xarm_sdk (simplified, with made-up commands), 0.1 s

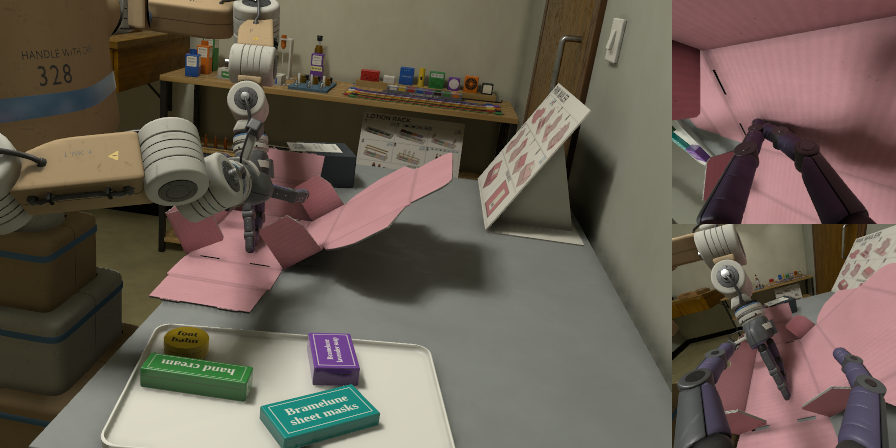R 459 -99 922, 4 98 -19, 96 -9 -26, 117, tips 0 -67 146, 0 67 146. L 437 -29 791, 23 -43 -87, 11 90 -42, 0, tips 0 -19 141, 0 -33 158. Base. Camera 708 -1078 1212, -12 93 -33, 98 17 10
right.set_servo_cartesian([459.4, -99.5, 922.4, -126.4, -71.2, 32.8])
right.set_gripper_position(791)
right.move_thumb(0.0, -67.3, 146.3)
right.move_index(0.0, 66.7, 146.5)
left.set_servo_cartesian([437.2, -29.3, 791.1, -154.4, 14.9, -180.0])
left.set_gripper_position(0)
left.move_thumb(0.0, -19.4, 141.4)
left.move_index(0.0, -32.6, 157.9)
base.move(0.0, 0.0, 0.0)

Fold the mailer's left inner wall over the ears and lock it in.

right.set_servo_cartesian([462.9, -99.1, 919.9, -128.2, -71.2, 34.1])
right.set_gripper_position(792)
right.move_index(0.0, 66.8, 146.5)
left.set_servo_cartesian([439.1, -31.8, 780.3, -154.3, 15.1, -180.0])
left.move_thumb(0.0, -33.4, 129.4)
left.move_index(0.0, -24.2, 156.4)
base.move(0.0, -0.1, 0.0)
